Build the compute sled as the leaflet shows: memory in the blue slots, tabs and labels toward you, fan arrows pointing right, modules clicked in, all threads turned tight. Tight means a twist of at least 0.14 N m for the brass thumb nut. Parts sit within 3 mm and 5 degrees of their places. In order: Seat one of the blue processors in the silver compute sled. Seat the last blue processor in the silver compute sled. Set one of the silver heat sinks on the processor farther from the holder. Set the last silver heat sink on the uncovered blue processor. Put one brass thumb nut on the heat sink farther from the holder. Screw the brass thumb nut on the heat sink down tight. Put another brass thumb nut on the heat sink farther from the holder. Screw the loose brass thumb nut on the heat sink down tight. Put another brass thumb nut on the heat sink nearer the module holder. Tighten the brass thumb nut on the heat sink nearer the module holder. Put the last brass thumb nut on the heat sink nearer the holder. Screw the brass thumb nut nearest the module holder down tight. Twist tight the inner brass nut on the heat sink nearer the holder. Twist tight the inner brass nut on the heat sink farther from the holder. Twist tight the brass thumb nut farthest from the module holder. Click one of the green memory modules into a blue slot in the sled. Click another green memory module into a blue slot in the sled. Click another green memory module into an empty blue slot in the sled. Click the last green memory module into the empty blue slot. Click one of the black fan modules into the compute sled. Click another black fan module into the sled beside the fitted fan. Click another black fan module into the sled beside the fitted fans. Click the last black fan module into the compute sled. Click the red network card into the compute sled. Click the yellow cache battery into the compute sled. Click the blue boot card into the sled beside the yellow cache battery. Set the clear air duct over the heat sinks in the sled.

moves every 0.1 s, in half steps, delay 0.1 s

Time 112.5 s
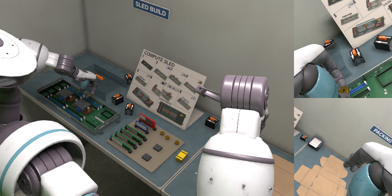C537 R565651402500600499567501574119t521486652i530630654m506630655e527676306 L427757598500600500433500426005t521460653i524423654m509445579e301664562

L418496559
L417496560
L414500557
L414500557
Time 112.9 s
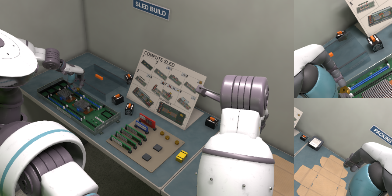C537 R565651402500600499567501574119t521486652i530630654m506630655e527677306 L409756611500600500433500426005t521460653i524423654m509445579e288665553

L415500559
L418504559
L427518550
L439530541
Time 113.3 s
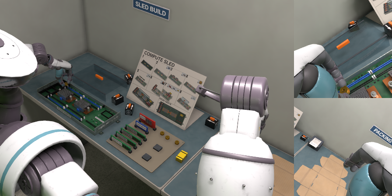C537 R565651402500600499567501574119t521486652i530630654m506630655e527677306 L388757625500600500433500426005t521460653i524423654m509445579e278667545

L464534526502500501500
L487530511
L499518502
hold
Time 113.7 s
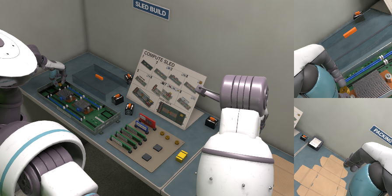C537 R565651402500600499567501574119t521486652i530630654m506630655e527677306 L381763629500600500433500426005t521460653i524423654m509445579e278668545

hold
hold
hold
L499502495
